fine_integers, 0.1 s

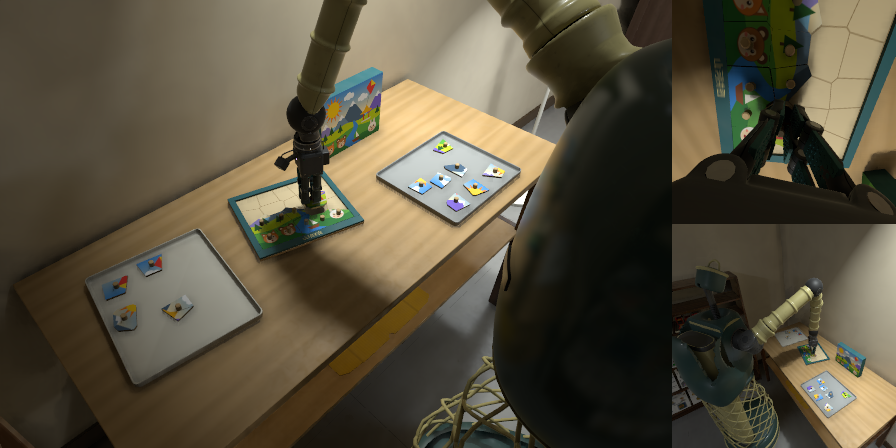R 620 -421 62, 0 1 -100, 53 -85 -1, 11. Base. Camera 307 462 859, 19 -69 -69, -96 -27 0
61961,-42078,6209,-30115,-8719,-13,1073,0,0,0

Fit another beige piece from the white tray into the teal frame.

61958,-42127,6049,-30159,-8826,116,0,1,0,2
